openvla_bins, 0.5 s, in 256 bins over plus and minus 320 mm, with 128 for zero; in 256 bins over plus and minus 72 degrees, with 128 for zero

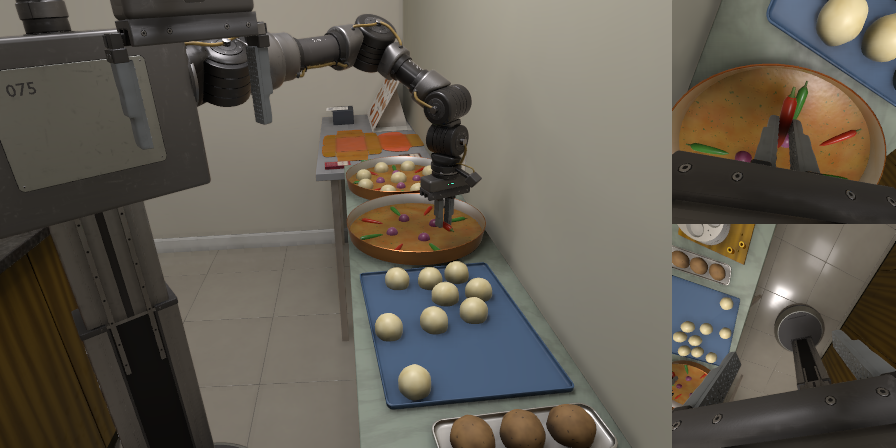R -124 -98 436, 6 90 43, -80 30 -51, 110. L 266 -7 1124, 6 90 43, -93 20 -29, 14. Base. Camera 578, -6 -90 -43

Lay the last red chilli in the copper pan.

128 128 128 128 128 128 255 145 131 149 124 74 102 29 128 128 128
